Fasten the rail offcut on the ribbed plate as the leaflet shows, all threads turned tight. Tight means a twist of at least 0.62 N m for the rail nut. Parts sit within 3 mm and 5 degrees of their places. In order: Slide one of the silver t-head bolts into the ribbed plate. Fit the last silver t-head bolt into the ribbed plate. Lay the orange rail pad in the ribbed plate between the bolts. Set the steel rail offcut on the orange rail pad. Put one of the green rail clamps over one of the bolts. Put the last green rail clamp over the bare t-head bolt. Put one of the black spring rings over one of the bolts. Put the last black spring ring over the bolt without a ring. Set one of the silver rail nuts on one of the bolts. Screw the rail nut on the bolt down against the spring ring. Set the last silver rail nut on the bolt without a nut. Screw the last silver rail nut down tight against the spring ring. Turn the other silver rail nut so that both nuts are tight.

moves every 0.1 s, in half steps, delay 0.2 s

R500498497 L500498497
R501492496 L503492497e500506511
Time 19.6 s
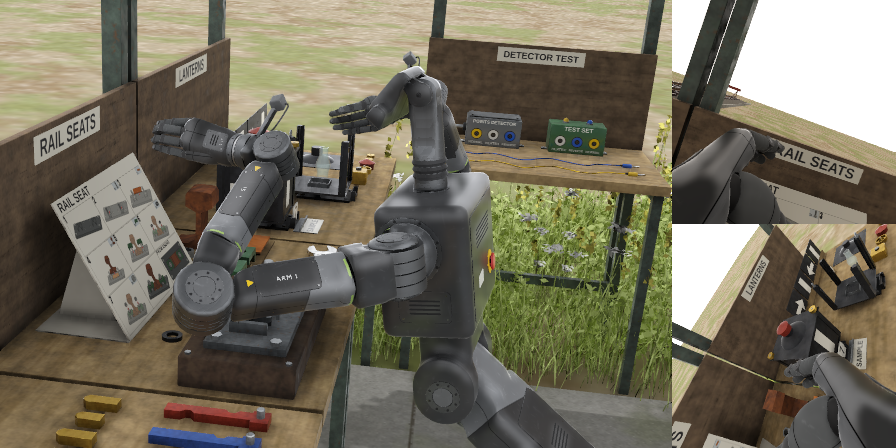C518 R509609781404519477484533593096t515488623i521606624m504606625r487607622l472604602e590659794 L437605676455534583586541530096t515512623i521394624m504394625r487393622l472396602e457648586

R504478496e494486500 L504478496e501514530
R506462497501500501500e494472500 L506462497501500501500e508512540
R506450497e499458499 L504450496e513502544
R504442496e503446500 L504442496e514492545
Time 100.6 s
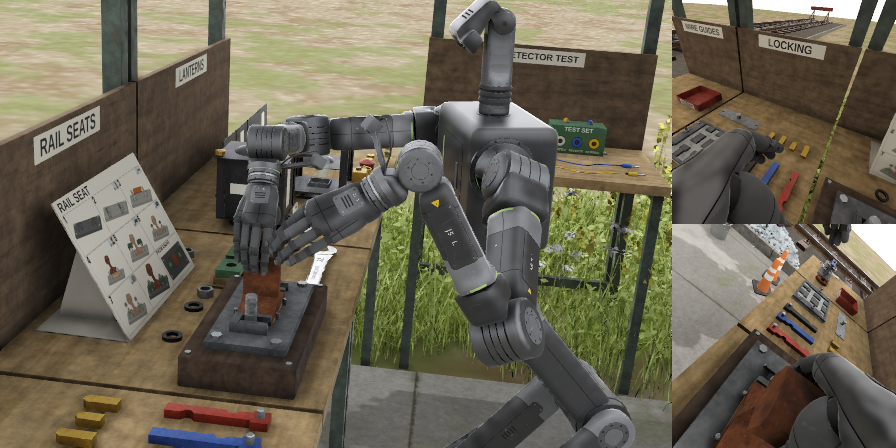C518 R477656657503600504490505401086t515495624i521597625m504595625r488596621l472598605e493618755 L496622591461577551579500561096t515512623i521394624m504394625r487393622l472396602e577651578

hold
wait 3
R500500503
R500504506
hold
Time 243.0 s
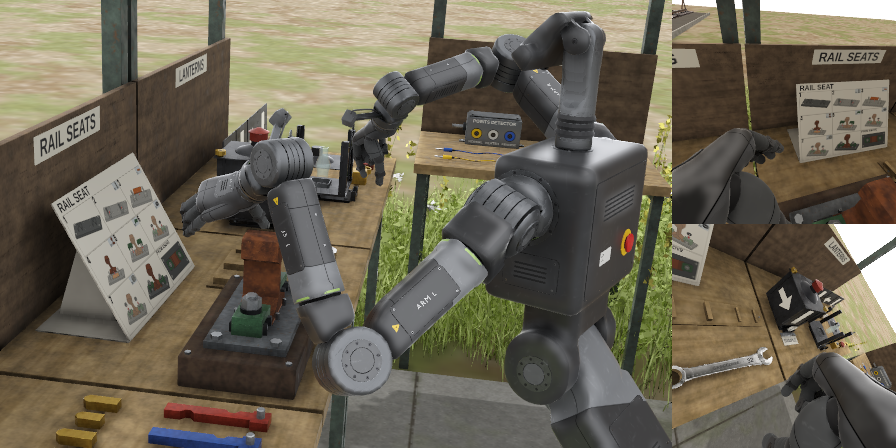C518 R530630725518598510451500587029t515516624i515577625m506543574r490540566l479539559e598568738 L464621611508577563599500489096t515512623i521394624m504394625r487393622l472396602e516650544

hold
hold
hold
hold
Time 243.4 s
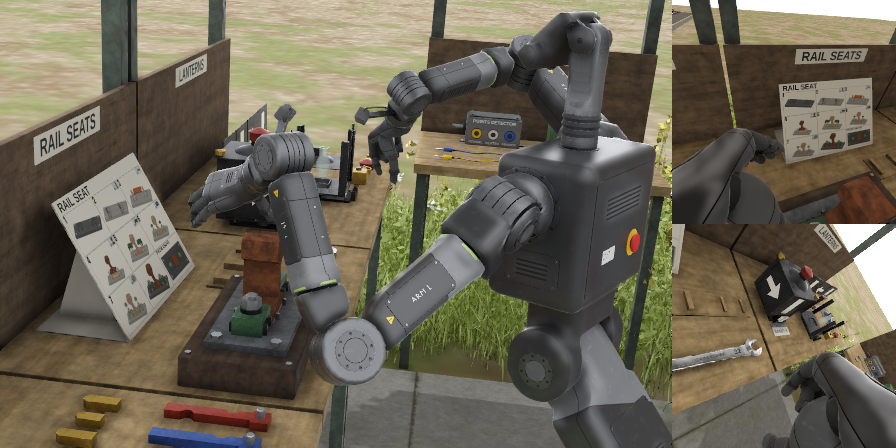C518 R535630730518598509455500589029t515516624i515577625m506543574r490540566l479539559e606568741 L465621618510577563599500485096t515512623i521394624m504394625r487393622l472396602e514650551

hold
hold
hold
hold
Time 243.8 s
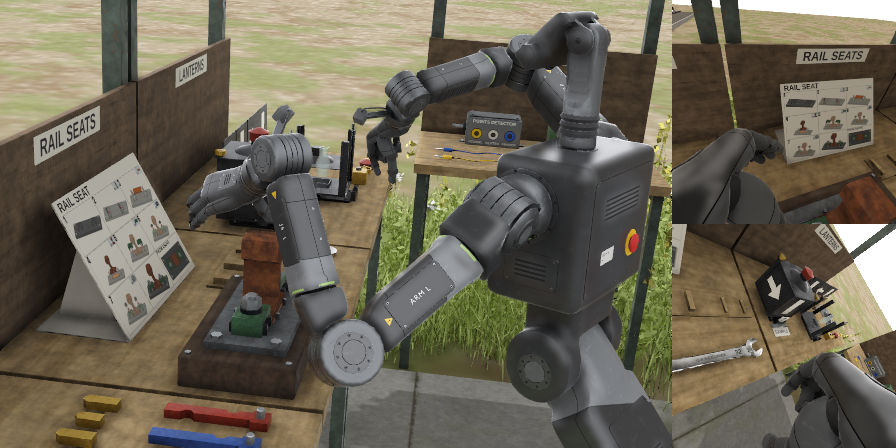C518 R535630729518598509455500589029t515516624i515577625m506543574r490540566l479539559e606568741 L465621618510577563599500485096t515512623i521394624m504394625r487393622l472396602e514650551

hold
R494502494499496504500
R486508489496490507500
R473516479491484511500
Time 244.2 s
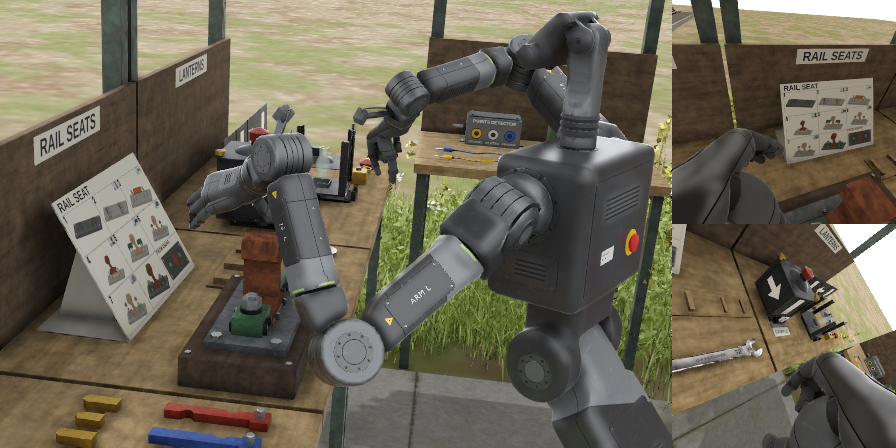C518 R535630729518598509454500589029t515516624i515577625m506543574r490540566l479539559e606568741 L465622618510577563599500485096t515512623i521394624m504394625r487393622l472396602e514650551

R461522469487478518500
R446528457484472524500
R437534453480466525500e491536514
R431538447476462527500
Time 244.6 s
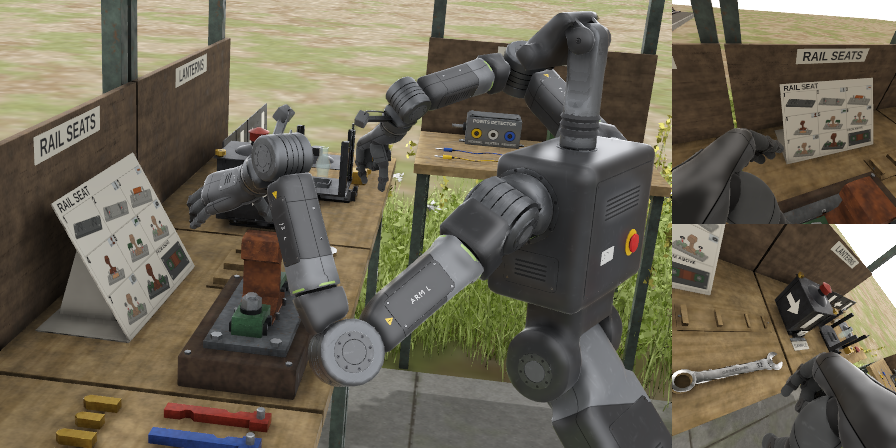C518 R527634724507600504443500582029t515516624i515577625m506543574r490540566l479539559e605571742 L465622618510577563599500485096t515512623i521394624m504394625r487393622l472396602e514650551

R429538449474462525500
R429538449472462525500
R428538450470462524500e482562510
R427538452470464521500
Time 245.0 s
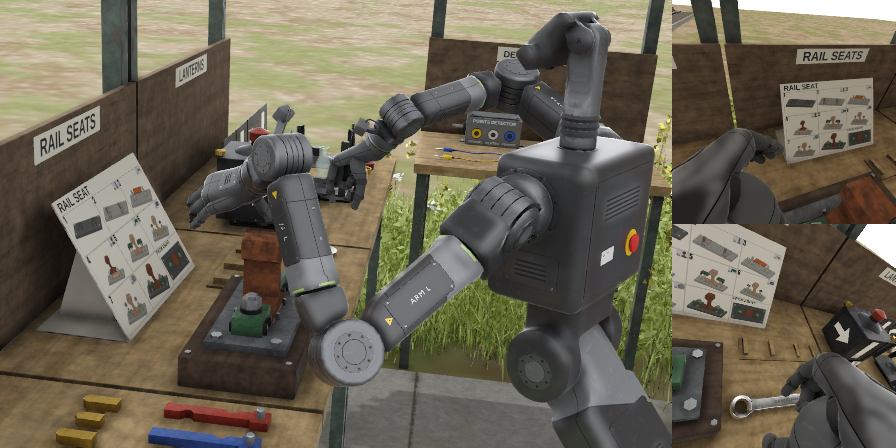C518 R511643712491599486423501563029t515516624i515577625m506543574r490540566l479539559e602581745 L465622618510577563599500485096t515512623i521394624m504394625r487393622l472396602e514650551

R425538450469464520500
R427540449466462517500
R429538452467464515500
R435534457470468513500
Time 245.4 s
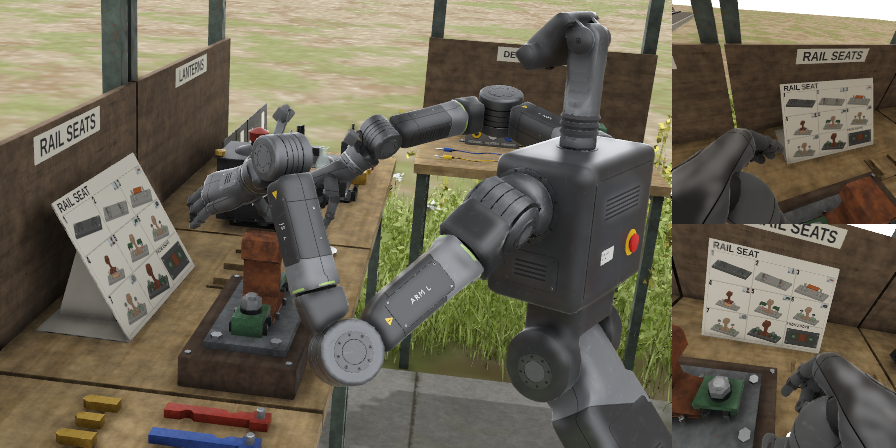C518 R495651700485591461408501540029t515516624i515577625m506543574r490540566l479539559e597595746 L465622618510577563599500485096t515512623i521394624m504394625r487393622l472396602e514650551

R446528466476474510500
R460520474482482507500
R476512484489488503500
R492504491
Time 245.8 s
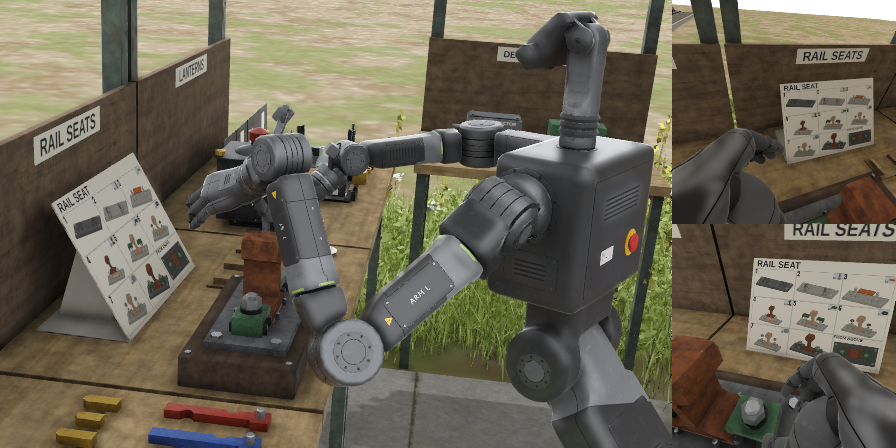C518 R482658690490579440401500517029t515516624i515577625m506543574r490540566l479539559e586616738 L465622618510577563599500485096t515512623i521394624m504394625r487393622l472396602e514650551

R500500497499498501500
R503498500499500501500
hold
R503498500 Le493504499
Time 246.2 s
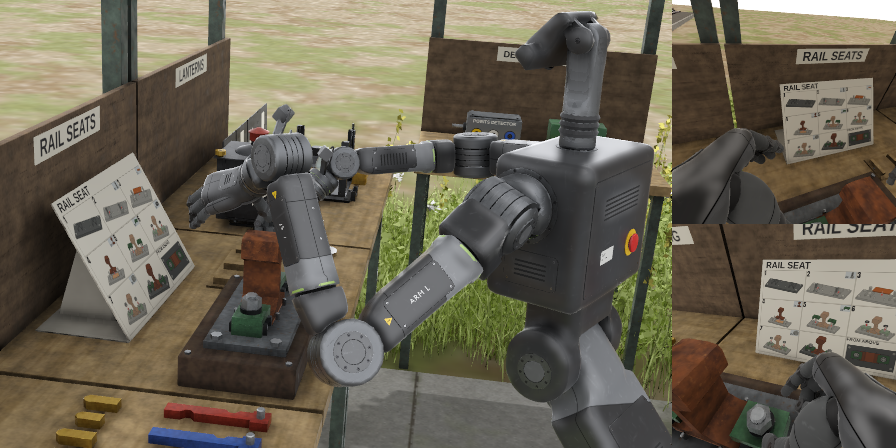C518 R480659688491578438401500514029t515516624i515577625m506543574r490540566l479539559e585618736 L465621618510577563599500485096t515512623i521394624m504394625r487393622l472396602e514650551

R501504493
R500514486
R497520477499502501500
R499532473
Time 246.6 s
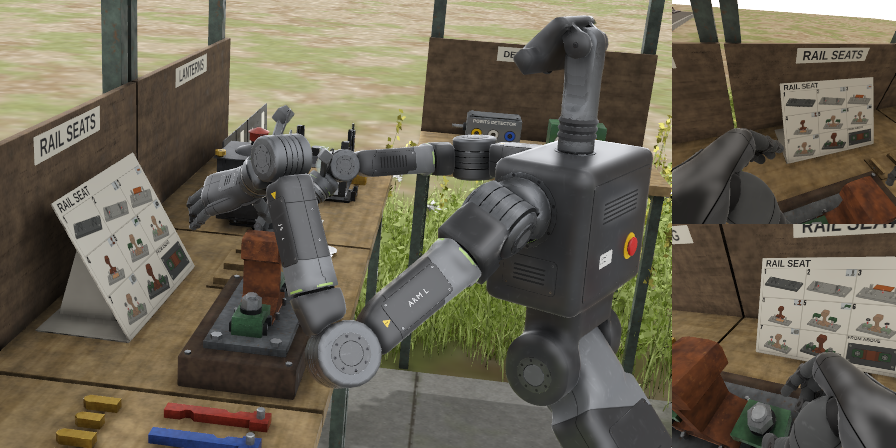C518 R480660688491578438401500514029t515516624i515577625m506543574r490540566l479539559e584620737 L465622618510577563599500485096t515512623i521394624m504394625r487393622l472396602e513651551

R499530473
R499522479
R499516484
R501510493
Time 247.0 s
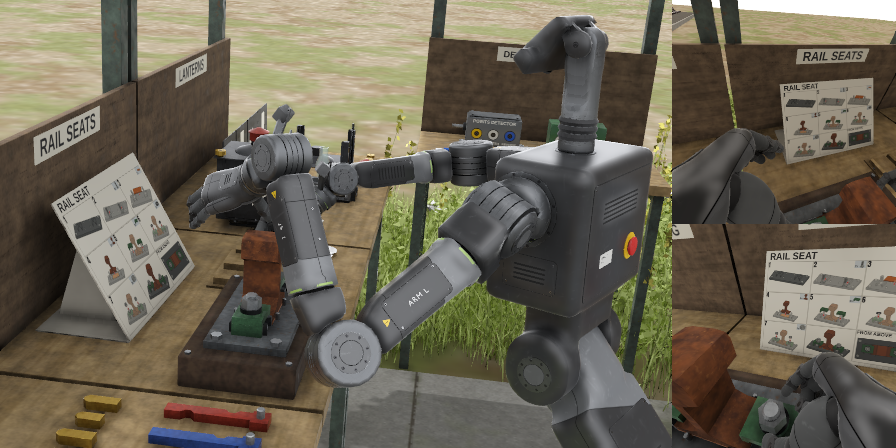C518 R479667681491577437401500515029t515516624i515577625m506543574r490540566l479539559e582623734 L465622618510577563599500485096t515512623i521394624m504394625r487393622l472396602e513651551

hold
hold
R503496500
Rt500505500i500495500
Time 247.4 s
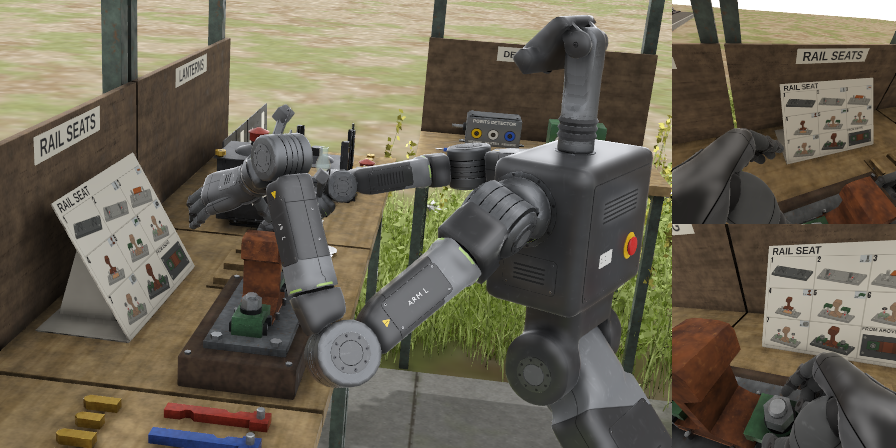C518 R479668680490577437401500515029t515516624i515577625m506543574r490540566l479539559e582624733 L465622618510577563599500485096t515512623i521394624m504394625r487393622l472396602e513651551

hold
Ri500495500
Rt500504500i500495500
Ri500495500
Rt500503500i500495500
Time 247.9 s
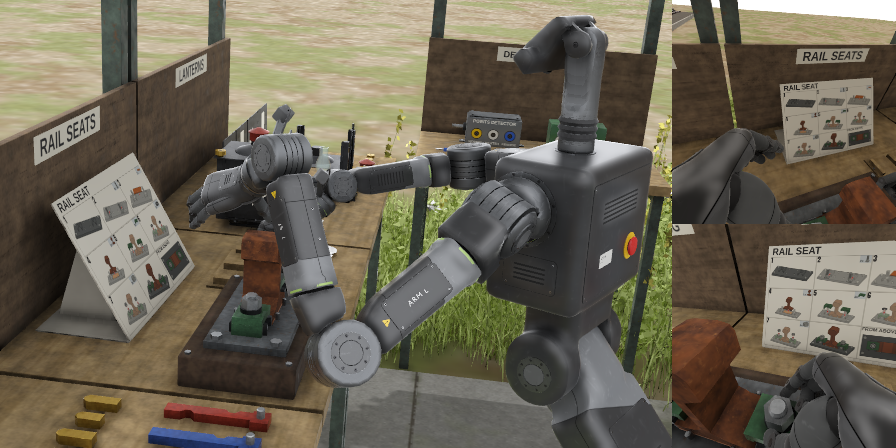C518 R479668680490577437401500515021t515521624i515571625m506543574r490540566l479539559e582624733 L465622618510577563599500485096t515512623i521394624m504394625r487393622l472396602e513651551

Rt500504500i500498500
Ri500501500
Rt500501500i500501500
Rt501516496i502481495m500500499r500500499l500500499
Rt503534487i505464485m500500497r500500497l501500497
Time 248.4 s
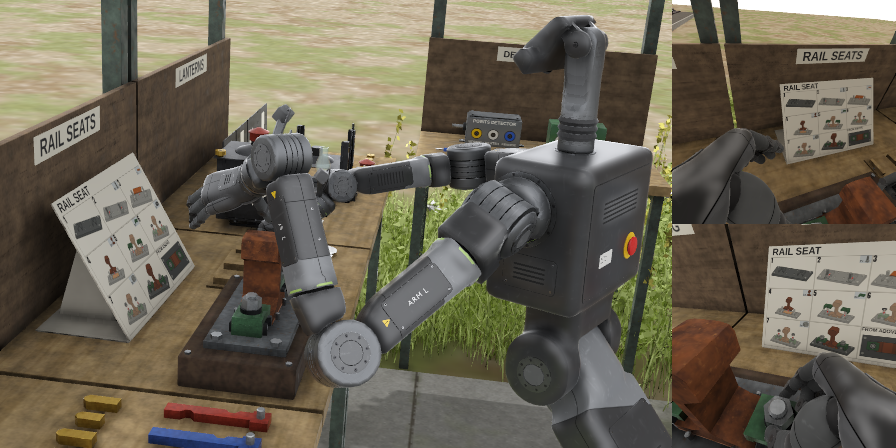C518 R479668680490577437401500515017t515525624i515570626m506543574r490540566l479539559e582624733 L465622618510577563599500485096t515512623i521394624m504394625r487393622l472396602e513651551

Rt506545476i509454474
R503498500501508501500m500500497r500500497
R504496499501520501500t505545476i507455474m500500497r500500497l501500497
R504496501500526500500t506544477m500500497e500456508
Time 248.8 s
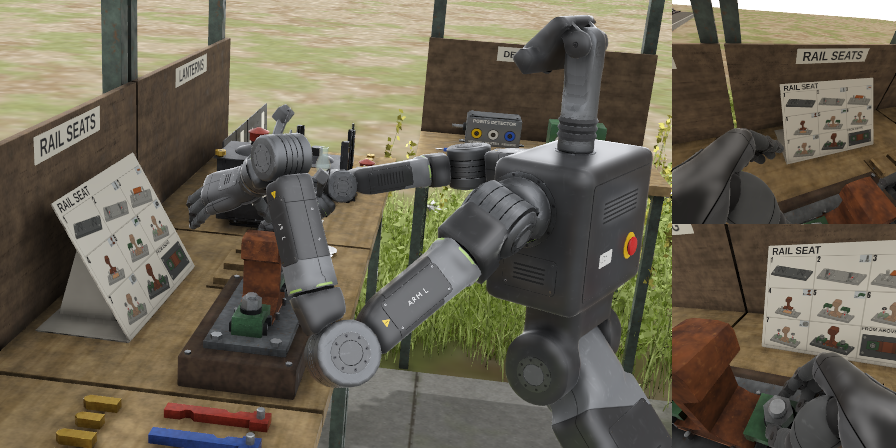C518 R479668680489577438402500517013t515527624i516567625m506543571r490540563l479539557e582623734 L465622618510577563599500485096t515512623i521394624m504394625r487393622l472396602e513651551

R504498501500530500500i509454474m500500497r500500497
R504498501500532500500m500500497r500500497l500500498
R504498501500532500500
R503498503500532500500t508541478i509452473m500500497r500501497l500501498
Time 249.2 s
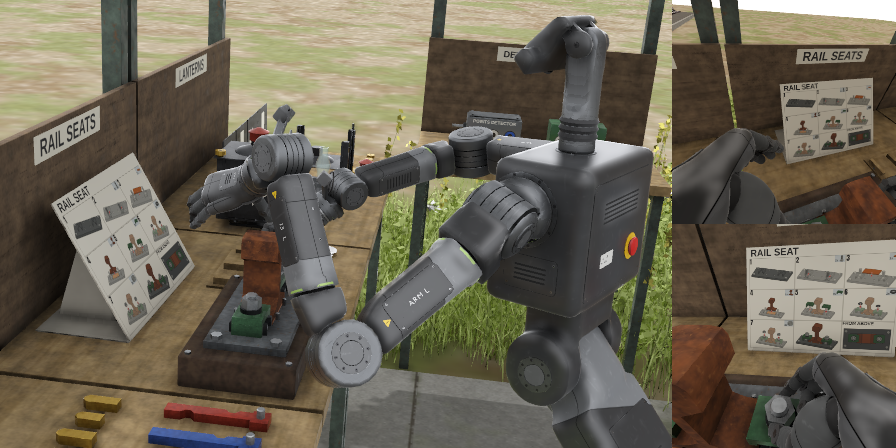C518 R479668680477578441407500537012t513529623i515569625m506543567r491540560l479539554e582616735 L465622618510577563599500485096t515512623i521394624m504394625r487393622l472396602e513651551

R503498503501532501500
R503498503501532501500
R503498503501532501500t510541479m500501498r499501499l500501499
R501498504501532501500
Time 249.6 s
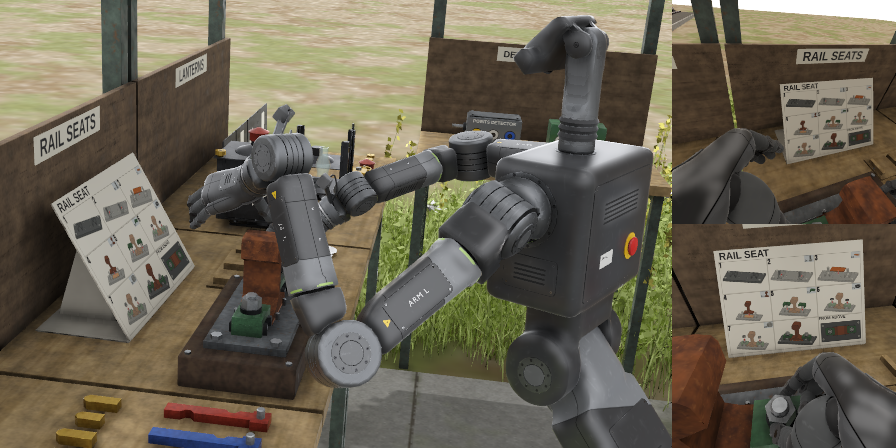C518 R479668679465578448417501556012t512530623i516570625m506543564r491541557l479540552e582620735 L465622618510577563599500485096t515512623i521394624m504394625r487393622l472396602e513651551

R501498504501534501500e486510483
R501498504501528501500t512540479r500502499l500501499
hold
hold
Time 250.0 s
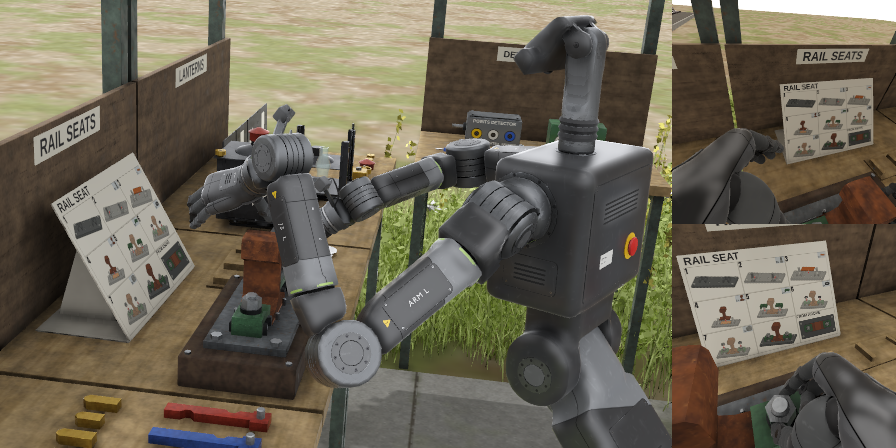C518 R479668679455578456430500571012t511530622i516570625m506544563r490542556l479541551e580622732 L465622618510577563599500485096t515512623i521394624m504394625r487393622l472396602e513651551

hold
R501498507501514501500
R503498506501526501500
R503498506501532501500
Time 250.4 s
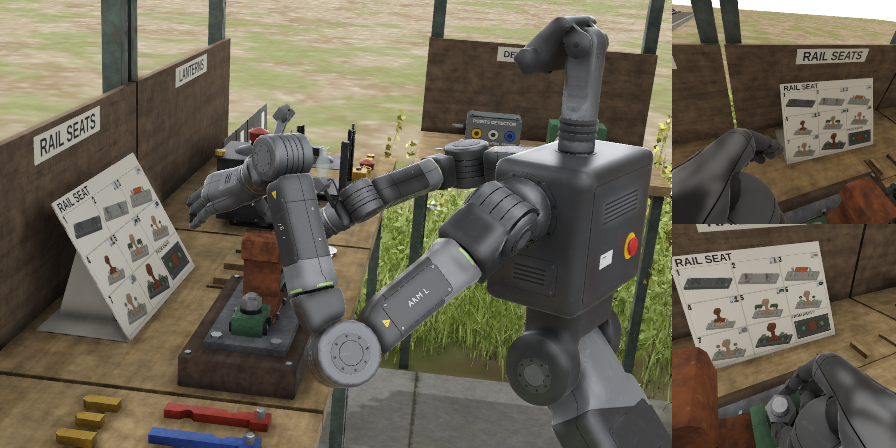C518 R479668679454577457433501574012t511530622i516570625m506544563r490543556l478542550e580623731 L465621618510577563599500485096t515512623i521394624m504394625r487393622l472396602e513651551

R501498504501532501500t514540479i509451473m500501500
R503498506501532501500
R503498506501532501500
R503500506503530500500
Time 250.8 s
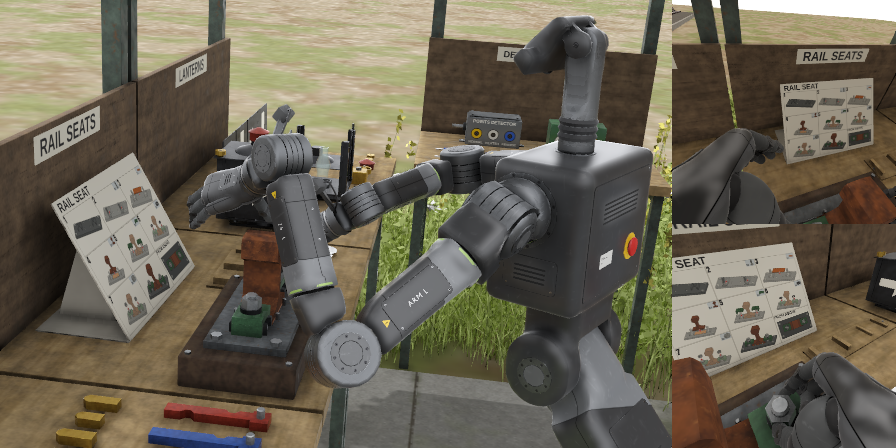C518 R479668679447577465446501584012t510531622i516570626m506545563r490543556l478542550e578625728 L465622618510577563599500485096t515512623i521394624m504394625r487393622l472396602e513651551

R501500504503526500500t517540479
R503500506503524500500e485518470
R503500506501524501500t518540479i509452474
R503500506500526500500
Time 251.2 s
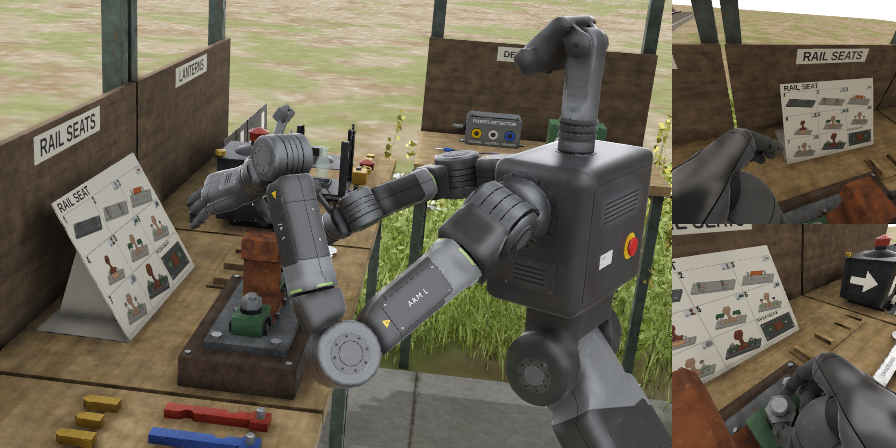C518 R479668679442577475461500592012t509531622i516570626m506545563r490543556l478542550e574626723 L465622618510577563599500485096t515512623i521394624m504394625r487393622l472396602e513651551

R503500506501526499500
R503500506503524500500
R503500506503524500500t520540479
hold
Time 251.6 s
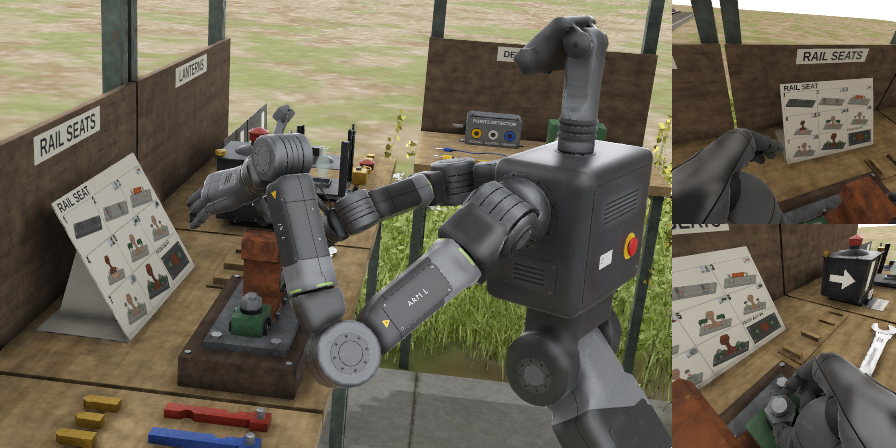C518 R479668679439577483474501597012t509531622i516570626m506545563r490543556l478542550e572629718 L465622618510577563599500485096t515512623i521394624m504394625r487393622l472396602e512651551

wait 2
Rt512522493i503473491
Rt499500500i500500501
Rt500499500i499501500
Rt500499500i498502500
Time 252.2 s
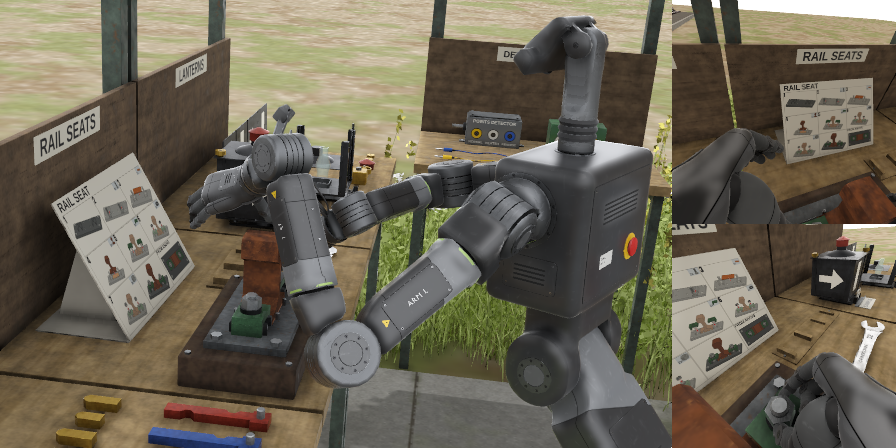C518 R479668679438577487480501598013t509530622i518570626m506545563r490543556l478542550e571630715 L465621618510577563599500485096t515512623i521394624m504394625r487393622l472396602e512651551

Rt501500499i499503499
Rt501500499i500503499
R501502501t504492501i500505500m500499504r500498504l501498502
R501502501500502500500t506491502i499503500m500498507r500499504l500498505
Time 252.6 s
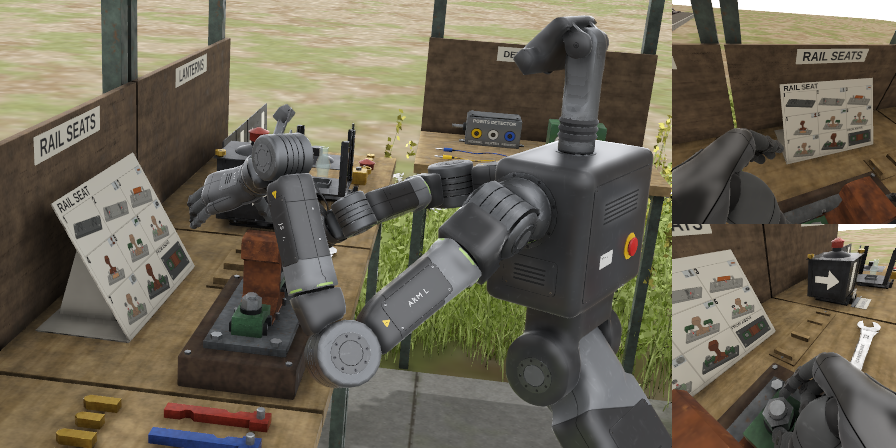C518 R480668680437577489482500598018t507526623i516573626m506545563r490543556l478542550e570630715 L466621618510577563599500485096t515512623i521394624m504394625r487393622l472396602e513651551

Rt508491502i499500500m500498507r500498507l500499504
Rt504497501m500499507l500499506
Rr500500503
Rt500502500r500500502l501499504
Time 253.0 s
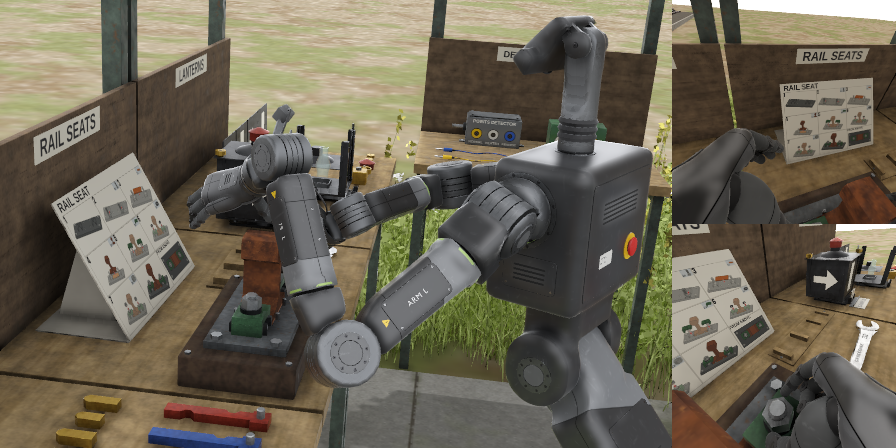C518 R479668680437577489483500599028t514517624i515576626m506543570r490541561l478540555e570630714 L465622618510577563599500485096t515512623i521394624m504394625r487393622l472396602e513651551

Rm500501502r500500502
hold
Rr500500502
Rr500499501
R503496500
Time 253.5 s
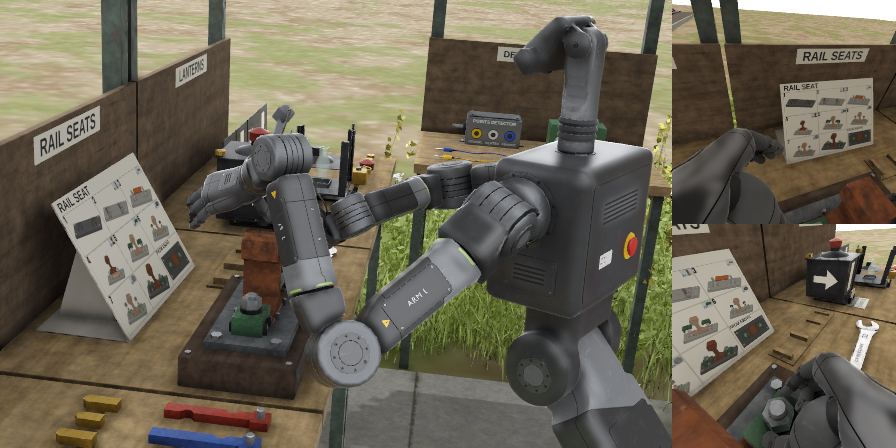C518 R479668680438577489483500599027t515518624i515575626m506544574r490540566l479539559e570630714 L465622618510577563599500485096t515512623i521394624m504394625r487393622l472396602e512651551

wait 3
R506492500t500497500i500503500
R513484501
R523472503
R534460500t500498500i500502500
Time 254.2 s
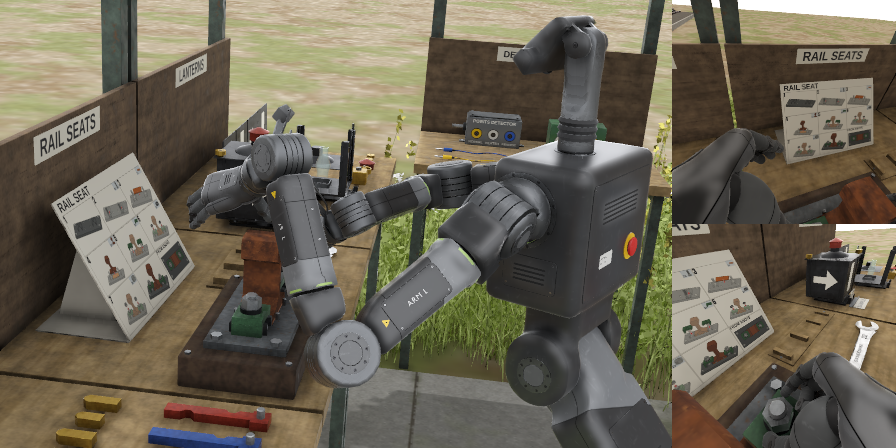C518 R480667680438577490483500599029t515516624i515577626m506544574r490540566l479539559e570629715 L465622618510577563599500485096t515512623i521394624m504394625r487393622l472396602e513651551

R547446499t500493500i500507500
R555438496t500489500i500511500
R557438495e506462523
R552442493e503446520
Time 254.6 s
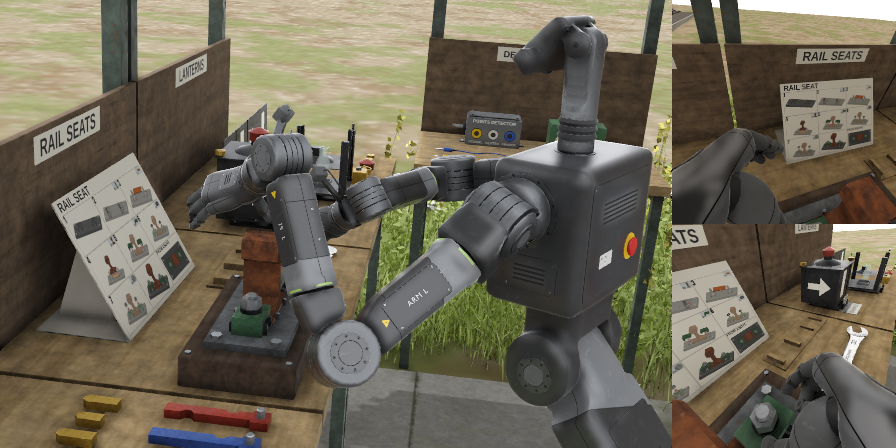C518 R487658680437577489483500599036t515512624i515582626m506544574r490540566l479539559e572627719 L465622618510577563599500485096t515512623i521394624m504394625r487393622l472396602e512651551

R540458494e501456513
R527472496
R514486500
hold
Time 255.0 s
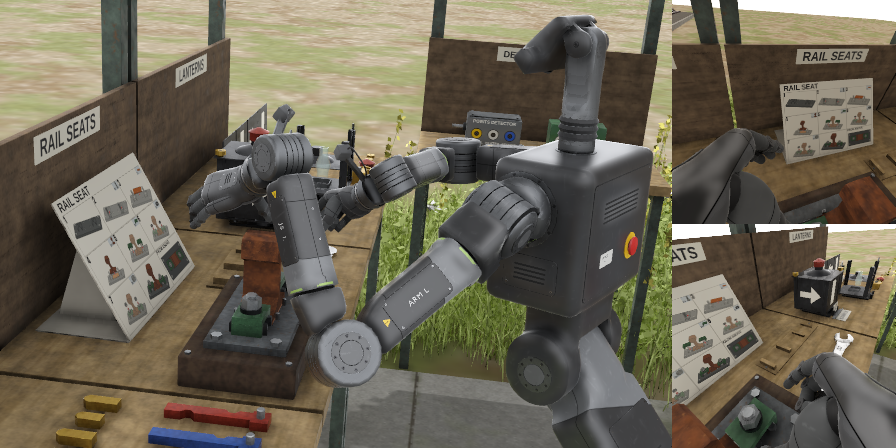C518 R497648678437577489483500599047t515505624i515589626m506544574r490540566l479539559e573618724 L465622618510577563599500485096t515512623i521394624m504394625r487393622l472396602e513651551

R501498501
hold
hold
hold
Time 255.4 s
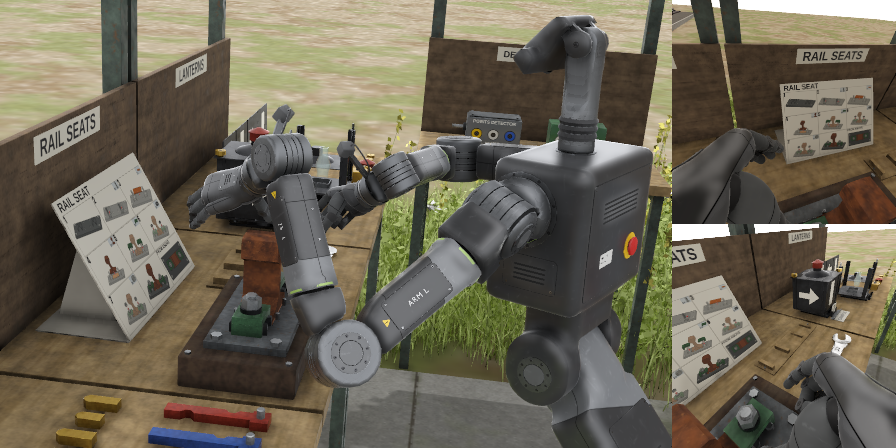C518 R498647678438577490483500599047t515504624i515589626m506544574r490540566l479539559e573618724 L465622618510577563599500485096t515512623i521394624m504394625r487393622l472396602e513651551

hold
hold
hold
hold
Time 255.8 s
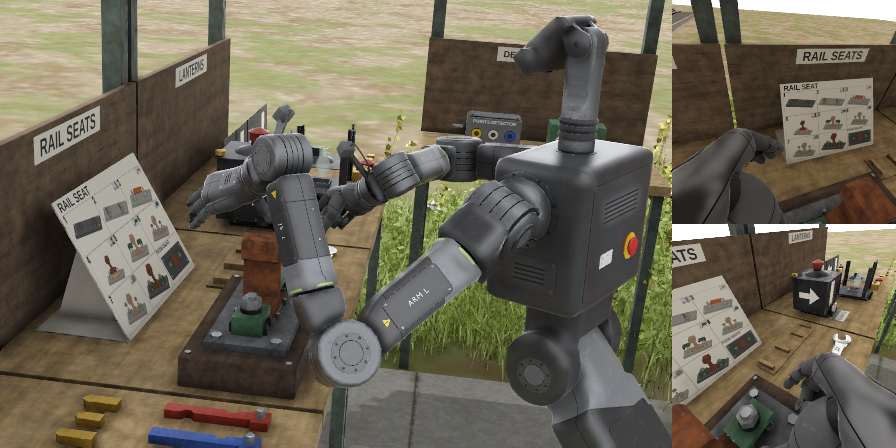C518 R498647678438577489483500599047t515504624i515589626m506544574r490540566l479539559e573618724 L465622618510577563599500485096t515512623i521394624m504394625r487393622l472396602e513651551

hold
hold
hold
hold
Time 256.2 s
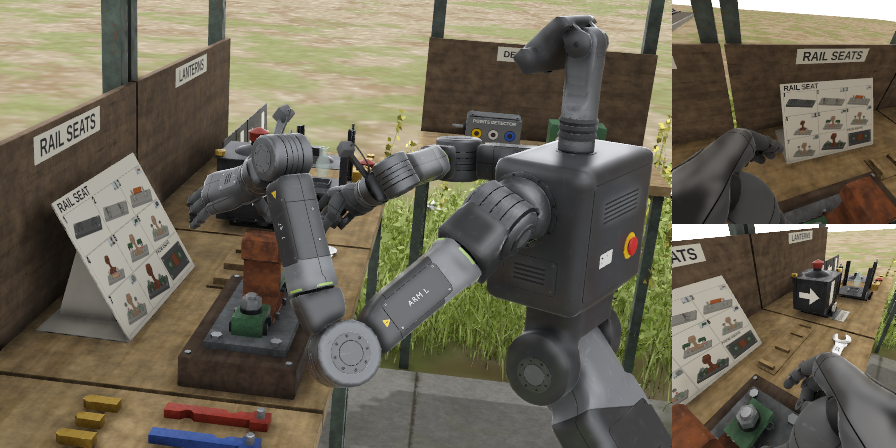C518 R498647678438577489483500599047t515504624i515589626m506544574r490540566l479539559e573618724 L465622618510577563599500485096t515512623i521394624m504394625r487393622l472396602e513651551

done
